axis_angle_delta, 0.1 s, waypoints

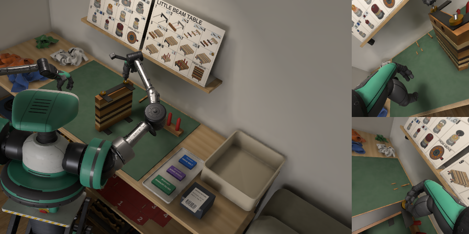R 656 -133 1112, -3 12 -99, 97 25 0, 6, tips 14 37 124, 24 55 125, 6 60 125, -10 43 56, -22 42 51. L 541 151 1031, 1 0 -100, -95 32 0, 39, tips 15 -20 124, 24 -74 126, 6 -74 125, -10 -40 66, -22 -39 59. Base. Camera -799 -521 2232, 74 5 -67, 19 -97 14

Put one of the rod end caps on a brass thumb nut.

right position: 0.0 0.0 -0.7; rotation: 0.15 0.30 0.94 0.6; gripper: 0.0; thumb: 0.0 1.0 -0.4; index: -0.1 -0.5 -0.2; middle: 0.1 -0.6 -0.3; ring: 0.0 0.0 0.0; little: 0.1 0.0 0.0
left position: 0.0 -0.1 0.0; rotation: -0.49 0.85 0.19 0.5; gripper: 3.9; thumb: 0.0 0.0 0.0; index: 0.0 0.0 0.0; middle: 0.0 0.0 0.0; ring: 0.0 0.0 0.0; little: 0.1 -0.1 0.0
base: 0.0 0.0 0.0
